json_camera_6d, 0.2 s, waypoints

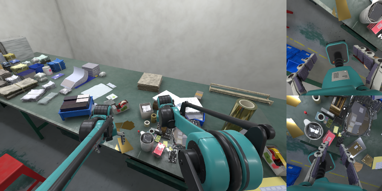R 132 211 828, 11 70 71, 98 4 -19, 39. L -172 278 710, 0 81 59, 93 -22 30, 116. Camera 922, 0 -81 -59
{"right": {"position": [0.132, 0.211, 0.828], "rotation": [0.157, -0.716, 0.680, 0.982, 0.038, -0.186], "gripper": 0.039}, "left": {"position": [-0.172, 0.278, 0.710], "rotation": [-0.371, -0.548, 0.750, 0.929, -0.217, 0.301], "gripper": 0.116}}

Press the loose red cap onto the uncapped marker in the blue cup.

{"right": {"position": [0.042, 0.194, 0.902], "rotation": [0.400, -0.736, 0.546, 0.899, 0.201, -0.389], "gripper": 0.039}, "left": {"position": [-0.172, 0.278, 0.711], "rotation": [-0.371, -0.548, 0.750, 0.929, -0.218, 0.300], "gripper": 0.116}}
